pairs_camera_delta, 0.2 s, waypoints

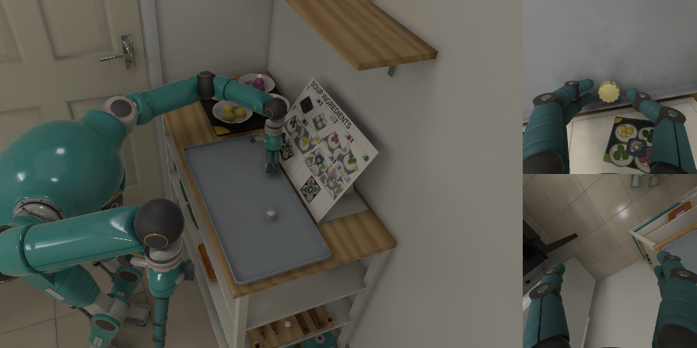R -164 239 786, -6 72 70, 15 -68 72, 126, tips 0 -75 146, 12 74 147, -12 74 147. L 31 -39 1510, -6 71 70, -11 -70 70, 45, tips 0 32 145, 12 -31 146, -12 -31 146. Base. Camera 1039, 7 -72 -69

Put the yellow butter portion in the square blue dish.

L: position x=+0 y=+0 z=+0 grip=-22 thumb thumb_x=+0 thumb_y=-12 thumb_z=+0 index index_x=+0 index_y=+11 index_z=+0 middle middle_x=+0 middle_y=+12 middle_z=+0 | base forward=+0 left=+0 turn_left=+0.0
